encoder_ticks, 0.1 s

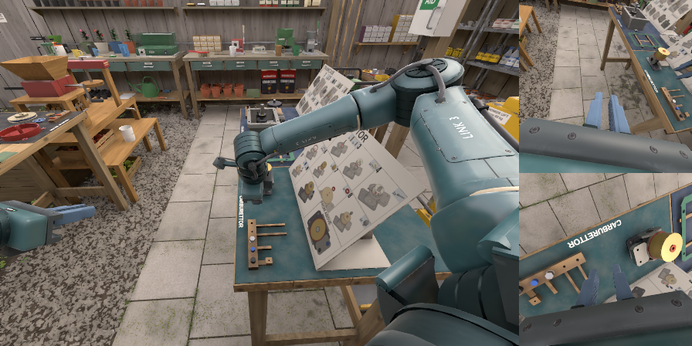R joints 108 44 -123 109 -106 71 13, 489 -247 96, 28 -22 -93, 77 -52 36, 24. L joints 44 47 -38 115 -117 59 5, 531 127 193, 58 -58 -57, -71 -71 0, 12. Torso joints 433. Base. Camera 105 -42 511, 69 -39 -61, -49 -87 0
3276,2548,647,3293,842,2858,2194,24,2548,2578,1613,3355,716,2721,2101,12,433,0,0,2048

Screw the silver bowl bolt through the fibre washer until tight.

3275,2549,640,3306,906,2832,1951,24,2546,2578,1612,3355,715,2720,2101,12,434,0,0,2048
